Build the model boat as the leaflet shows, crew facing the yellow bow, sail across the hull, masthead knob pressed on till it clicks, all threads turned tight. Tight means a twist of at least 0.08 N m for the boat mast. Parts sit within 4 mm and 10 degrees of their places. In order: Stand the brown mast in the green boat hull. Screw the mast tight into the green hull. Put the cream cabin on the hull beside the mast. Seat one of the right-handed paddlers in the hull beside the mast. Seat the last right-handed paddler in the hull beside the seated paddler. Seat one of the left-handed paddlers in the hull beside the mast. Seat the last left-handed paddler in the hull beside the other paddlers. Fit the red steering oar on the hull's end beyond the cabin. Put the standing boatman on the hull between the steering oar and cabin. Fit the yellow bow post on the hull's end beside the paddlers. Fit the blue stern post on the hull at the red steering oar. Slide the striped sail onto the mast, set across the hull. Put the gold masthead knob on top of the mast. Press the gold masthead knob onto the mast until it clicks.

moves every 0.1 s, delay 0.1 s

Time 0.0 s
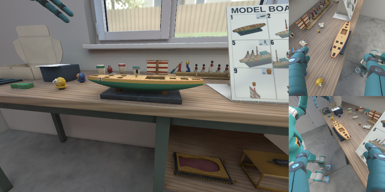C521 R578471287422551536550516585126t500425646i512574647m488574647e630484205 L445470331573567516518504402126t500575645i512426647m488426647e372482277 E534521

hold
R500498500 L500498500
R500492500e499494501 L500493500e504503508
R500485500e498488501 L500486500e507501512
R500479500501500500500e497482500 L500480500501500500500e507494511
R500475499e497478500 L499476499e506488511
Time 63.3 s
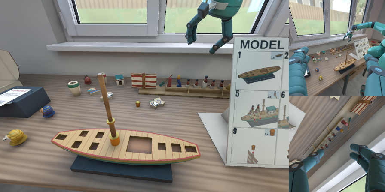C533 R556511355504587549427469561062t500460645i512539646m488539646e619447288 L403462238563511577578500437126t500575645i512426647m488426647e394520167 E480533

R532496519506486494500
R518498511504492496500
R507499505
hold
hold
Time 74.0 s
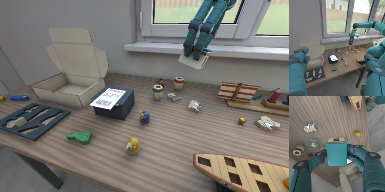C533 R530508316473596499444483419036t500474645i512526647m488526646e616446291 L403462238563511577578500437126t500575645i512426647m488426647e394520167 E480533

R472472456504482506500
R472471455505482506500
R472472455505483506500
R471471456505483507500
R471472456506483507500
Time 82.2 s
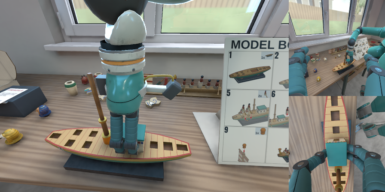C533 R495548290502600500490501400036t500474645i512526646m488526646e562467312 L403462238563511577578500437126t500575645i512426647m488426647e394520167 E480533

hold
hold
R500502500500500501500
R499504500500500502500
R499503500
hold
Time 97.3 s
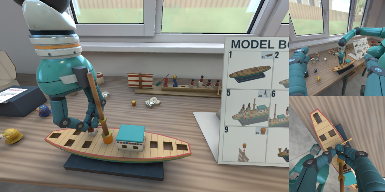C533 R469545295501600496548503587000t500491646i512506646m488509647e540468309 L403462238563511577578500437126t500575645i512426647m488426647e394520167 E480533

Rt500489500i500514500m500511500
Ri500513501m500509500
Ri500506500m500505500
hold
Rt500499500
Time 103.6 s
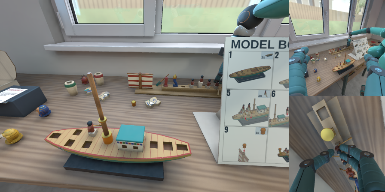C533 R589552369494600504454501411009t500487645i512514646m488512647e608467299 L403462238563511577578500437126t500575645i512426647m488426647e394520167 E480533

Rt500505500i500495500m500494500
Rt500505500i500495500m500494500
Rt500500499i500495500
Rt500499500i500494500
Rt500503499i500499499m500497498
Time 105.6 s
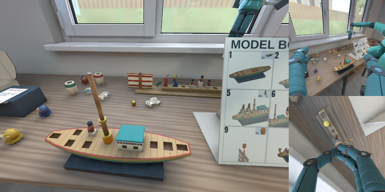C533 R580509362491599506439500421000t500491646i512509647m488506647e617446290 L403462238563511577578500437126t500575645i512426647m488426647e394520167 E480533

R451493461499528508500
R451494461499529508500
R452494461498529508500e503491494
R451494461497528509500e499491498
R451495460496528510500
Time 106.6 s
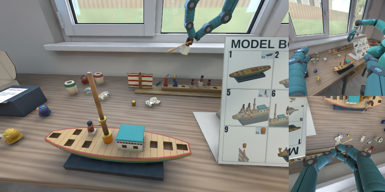C533 R526501320472594519406470513000t500491646i512509647m488506647e613440292 L403462238563511577578500437126t500575645i512426647m488426647e394520167 E480533

R452494461493527512500
R451494460493527512500
R451495460493527512500
R451494461492527512500
R452494461491526513500
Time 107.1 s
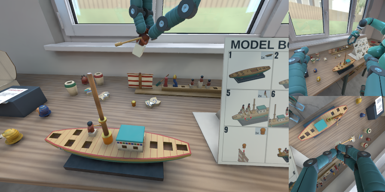C533 R499498298463590525432456559000t500491646i512509647m488506647e589438304 L403462238563511577578500437126t500575645i512426647m488426647e394520167 E480533

R454494462492525513500e438493513
R465496471493519510500
R478498482495512506500
R491499492
hold
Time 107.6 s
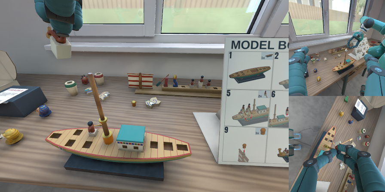C533 R480495283458586528464456582000t500491646i512509647m488506647e566436308 L403462238563511577578500437126t500575645i512426647m488426647e394520167 E480533

R500500501500500501500
hold
hold
R496506503495505499500
R491513507490511498500
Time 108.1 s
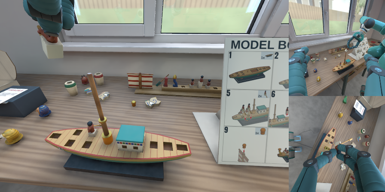C533 R480496283457586528466456583000t500491646i512509647m488506647e566437308 L403462238563511577578500437126t500575645i512426647m488426647e394520167 E480533

R484520511485517496500
R480525514482522495500
R478529515481525494500
R478529515481526493500
R478528515483526492500
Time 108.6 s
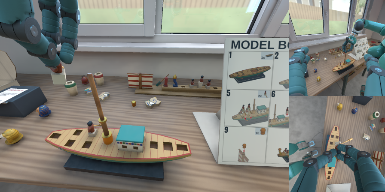C533 R471509289474596513499487599000t500491646i512509647m488506647e553448310 L403462238563511577578500437126t500575645i512426647m488426647e394520167 E480533

R479529515485526491500e470518498
R481535514487523491500e471520497
R484541512489519492500
R490543507494512495500
R496541503499505499500
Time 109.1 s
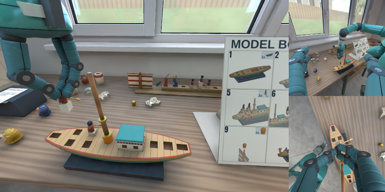C533 R461528296492600495540508591000t500491646i512509647m488506647e538460309 L403462238563511577578500437126t500575645i512426647m488426647e394520167 E480533

R500531501
R500519500
R500509500
R500503500500500500500
hold
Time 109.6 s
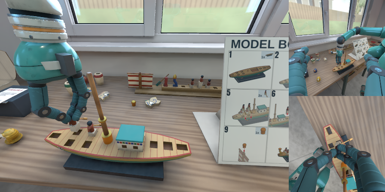C533 R461540296492600495542508590000t500491646i512509647m488506647e538466308 L403462238563511577578500437126t500575645i512426647m488426647e394520167 E480533

hold
R499500501
R498502501
R499504500
R501505499
R502505499
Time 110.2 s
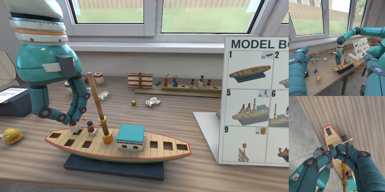C533 R460541297492600495542508590000t500491646i512509647m488506647e537467308 L403462238563511577578500437126t500575645i512426647m488426647e394520167 E480533

R502505499
R498504500500500496500
R494503501499500492500
R495502500499500493500
hold
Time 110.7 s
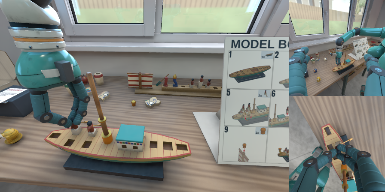C533 R459543296499600494542506590000t500491646i512509647m488505646e532468306 L403462238563511577578500437126t500575645i512426647m488426647e394520167 E480533

hold
hold
R499501500500500499500
R498502500500500498500
R499503500500500498500
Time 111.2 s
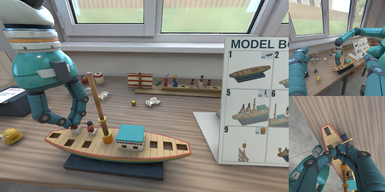C533 R459544296501600494543505590000t500491646i512509647m488505646e531468305 L403462238563511577578500437126t500575645i512426647m488426647e394520167 E480533

R499503501500500498500
hold
hold
hold
hold
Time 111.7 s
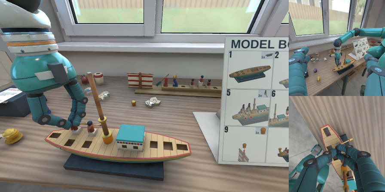C533 R459545297503600494543504590000t500491646i512509647m488505646e529469305 L403462238563511577578500437126t500575645i512426647m488426647e394520167 E480533

Rt500499500i500501500m500499500
Rm500499500
Rm500500499
Rt500499500i500501500m500501500
hold
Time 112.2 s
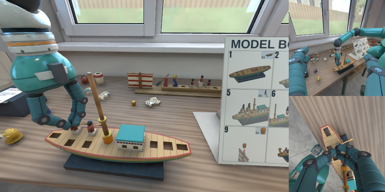C533 R459545297503600494543504590001t500490646i512510647m488505646e529469305 L403462238563511577578500437126t500575645i512426647m488426647e394520167 E480533

Rt500499500
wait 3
Rt500497500i500507499
hold
hold
Ri500507500
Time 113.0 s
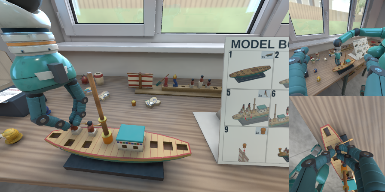C533 R459545297503600494543504590007t500487646i512515646m488506646e529469305 L403462238563511577578500437126t500575645i512426647m488426647e394520167 E480533

Ri500503501
Ri500501501
Rt500496499i500497501m500511500
Rt500493499i500501500m500514500
hold
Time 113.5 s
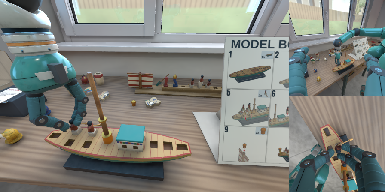C533 R459545297503600494543504590015t500483645i512518647m488513646e529469305 L403462238563511577578500437126t500575645i512426647m488426647e394520167 E480533

Ri500502500
hold
hold
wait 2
R500498500
R500487500
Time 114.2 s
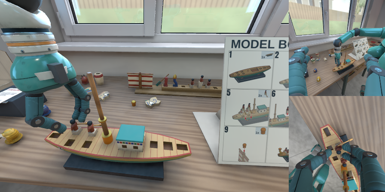C533 R459544297503600494543504590023t500479645i512520647m488520646e529469305 L403462238563511577578500437126t500575645i512426647m488426647e394520167 E480533

R500472500e501481501
R500455500e503470501
R501442500
R503438500500499499500
R506439503501496500500
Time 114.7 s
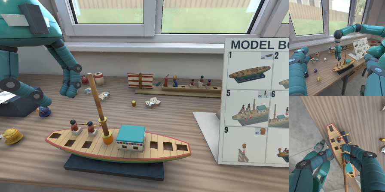C533 R459520297503600494542504590024t500479645i512520647m488520646e531454305 L403462238563511577578500437126t500575645i512426647m488426647e394520167 E480533

R518448508503487501500
R533462515505477501500
R542479520506471500500e541484509
R545493522507469499500e544490508
R547499523508468498500
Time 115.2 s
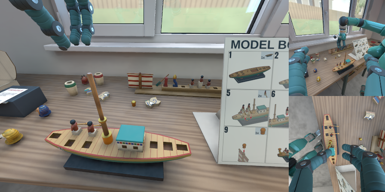C533 R477502305502600505501495600024t500479645i512520647m488520646e550443309 L403462238563511577578500437126t500575645i512426647m488426647e394520167 E480533

R546500522508468498500
R546499522508468497500
R547500523508468495500
R546499523508469494500
R546500522508469493500e547496490
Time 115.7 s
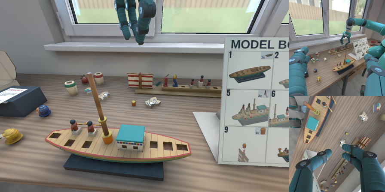C533 R502502318501598521444483581024t500479645i512520647m488520646e576443309 L403462238563511577578500437126t500575645i512426647m488426647e394520167 E480533

R546499522509469492500e547495487
R547499522509469491500e547497484
R546501522508469490500e547498481
R546499522509469490500
R546500522509470489500
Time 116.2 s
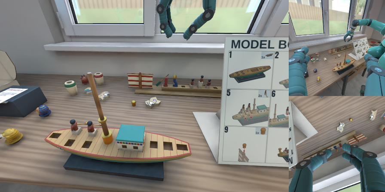C533 R528501330499593537407486533024t500479645i512520647m488520646e602441299 L403462238563511577578500437126t500575645i512426647m488426647e394520167 E480533

R547500522509471487500
R547499523509471486500
R546500523509471485500
R542503523507471485500
R537508524504471485500
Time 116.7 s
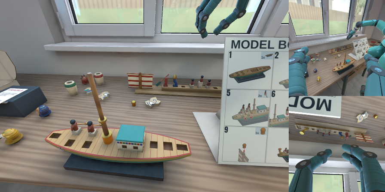C533 R553502343498587550403510479024t500479645i512520647m488520646e621442284 L403462238563511577578500437126t500575645i512426647m488426647e394520167 E480533

R527516525499471485500
R516524526494471486500
R506531526490471488500
R501534526487471489500e480510525
R499535526486472491500
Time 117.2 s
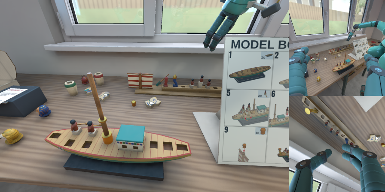C533 R561516357494593535433522430024t500479645i512520647m488520646e619446288 L403462238563511577578500437126t500575645i512426647m488426647e394520167 E480533

R498535526486471493500
R499536526486470494500
R499536526487470496500
R499539523489474499500
R500541518492479500500
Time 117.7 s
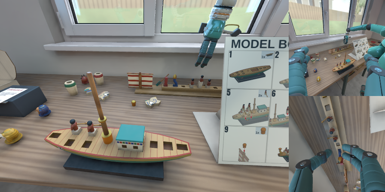C533 R560536369491599505480504402024t500479645i512520647m488520646e601459303 L403462238563511577578500437126t500575645i512426647m488426647e394520167 E480533

R500531510496488500500
R500519504
R501508501
R501503500
hold
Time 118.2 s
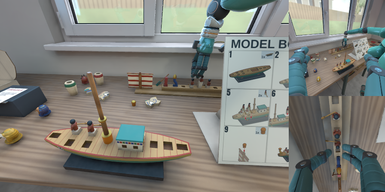C533 R560545372491600501490500400024t500479645i512520647m488520646e595467306 L403462238563511577578500437126t500575645i512426647m488426647e394520167 E480533

hold
R500507500500499498500t500503500i500497500m500497500
R500513501t500505499i500496499m500496499
R499515501t500502500i500497500m500497500
R500511501500500499500t500505499i500495499m500495499
R500507500t500499500i500501500m500501500
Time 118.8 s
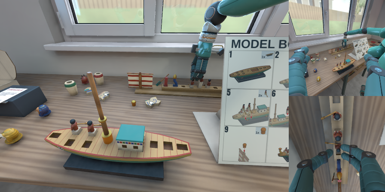C533 R560550372493600500491500400017t500483645i512517646m488517646e592470307 L403462238563511577578500437126t500575645i512426647m488426647e394520167 E480533

Rt500499501i500501501m500501501
Ri500502501m500502501
hold
Rt500504500i500495500m500496500
Rt500505500i500494500m500495500
Rt500505500i500494500m500495500
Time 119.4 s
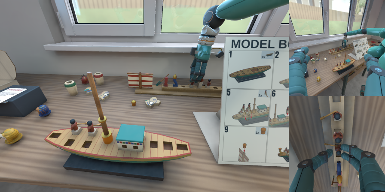C533 R560552372493600501492500400015t500484646i512515647m488516647e592470307 L403462238563511577578500437126t500575645i512426647m488426647e394520167 E480533

Rt500505500i500494500m500495500
Rt500505500i500494500m500495500
Rt500505500i500494500m500494500
Rt500503500i500495500m500494500
Rt500502499i500497499m500498499
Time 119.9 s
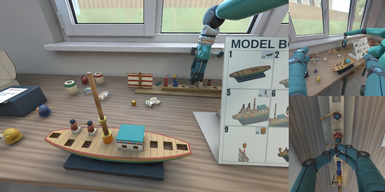C533 R560552372493600501492500400002t500490646i512508648m488509647e592470307 L403462238563511577578500437126t500575645i512426647m488426647e394520167 E480533

Ri500498498
hold
R500500500m500500499
R500498500e499495500
R500495500
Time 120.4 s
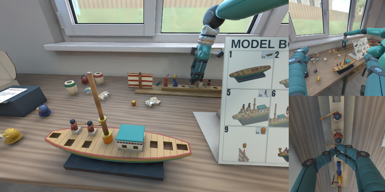C533 R560552372493600500492500400002t500490646i512508647m488509647e592469307 L403462238563511577578500437126t500575645i512426647m488426647e394520167 E480533

R500487500
R500479499
R500460500
R500445500
R500437500e506469496
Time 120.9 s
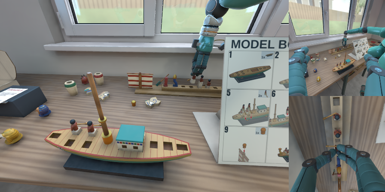C533 R560538372493600501491500400002t500490646i512508647m488510647e595461306 L403462238563511577578500437126t500575645i512426647m488426647e394520167 E480533

R500437499e503469496
R500438499e500472496
R497439497500502500500e499474496
R488446486500509502500e505476493
R478456475500517503500e513479488
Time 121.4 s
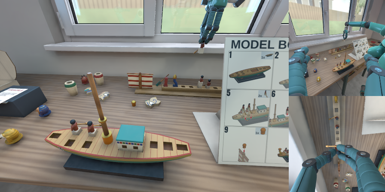C533 R559504371493600501488501401002t500490646i512508647m488510647e597446303 L403462238563511577578500437126t500575645i512426647m488426647e394520167 E480533

R469473464500525505500e517483487
R462491457499530506500
R460497455499532507500
R459501454498532508500
R459501454498532509500
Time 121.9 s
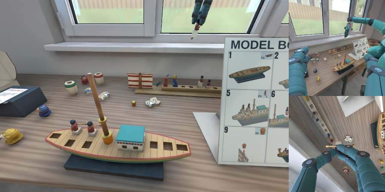C533 R540495350485599508442498419002t500490646i512508647m488510647e606440297 L403462238563511577578500437126t500575645i512426647m488426647e394520167 E480533

R459501453497532509500e502492496
R459500453496532509500e496490499
R459501454495532510500e493492502
R459501454495531511500e488493505
R460502455494531510500e482492508
